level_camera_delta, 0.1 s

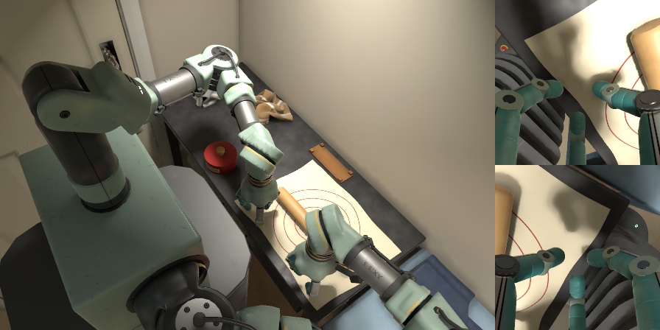R 156 836 309, -1 100 0, -87 -1 -49, 27, tips 0 -24 144, 18 10 144, -18 10 144. L 41 851 493, 0 100 0, 83 0 56, 37, tips 0 27 146, 23 -13 147, -23 -13 146. Base. Camera 1732, 1 80 60, 100 -2 0

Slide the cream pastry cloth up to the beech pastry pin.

R500515500501491499506t500497502i506503503m494503503 L500500500500500500501t500500500i500500499m500500500 B500500500
